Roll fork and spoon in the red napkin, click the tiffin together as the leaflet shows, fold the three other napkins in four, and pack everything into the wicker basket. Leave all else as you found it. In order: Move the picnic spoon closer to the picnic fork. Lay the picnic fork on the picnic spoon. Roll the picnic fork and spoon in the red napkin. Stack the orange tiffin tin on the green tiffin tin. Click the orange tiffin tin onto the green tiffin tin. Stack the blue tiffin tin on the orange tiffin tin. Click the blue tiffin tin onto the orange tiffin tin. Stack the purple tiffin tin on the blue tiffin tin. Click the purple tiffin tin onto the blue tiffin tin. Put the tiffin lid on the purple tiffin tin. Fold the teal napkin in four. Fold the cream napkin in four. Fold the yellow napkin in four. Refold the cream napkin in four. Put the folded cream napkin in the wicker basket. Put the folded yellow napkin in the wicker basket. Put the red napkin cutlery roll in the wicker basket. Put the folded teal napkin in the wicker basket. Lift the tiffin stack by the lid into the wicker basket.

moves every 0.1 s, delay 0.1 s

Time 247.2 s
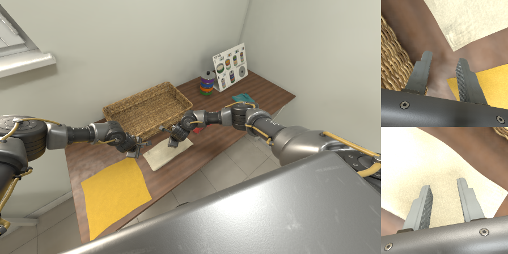C554 R466681352463589528517477596034e555601337 L425683339497596528489528405034e388574294

R485500475499516504500 L500500498498516505500e503500502
R484500474500515505500 L500500499498516505500
R484501474500514506500 L500501498498516506500e503502501
R484502474500515507500 L501501498498516506500e502504500
R484502474500515507500 L501502498498516505500
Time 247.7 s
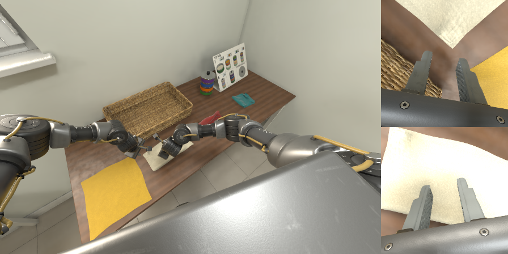C554 R457681337464585538548482586034e547613327 L425683338495597526455521413034e390575295

R483503474500515507500 L501503498498516505500
R482504475500514507500 L501503498498516506500e504504501
R482505475500514507500 L501503498498516506500
R482506474499515507500 L500504498498515505500
R482505475499514507500 L500503498499515505500e502504500
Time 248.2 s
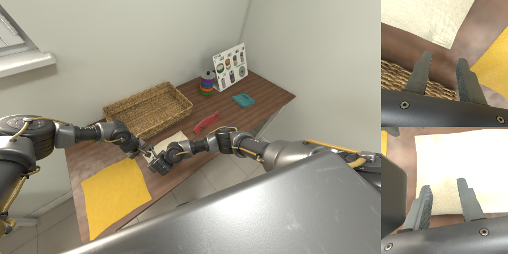C554 R448684324465581547569489571034e540619320 L426685337493597524431513428034e392575296

R486504480500511505500 L500502498499512504500e500507498
R489503486500508504500 L500502499499509503500
R494502493500504502500 L500501500499505502500
hold
hold
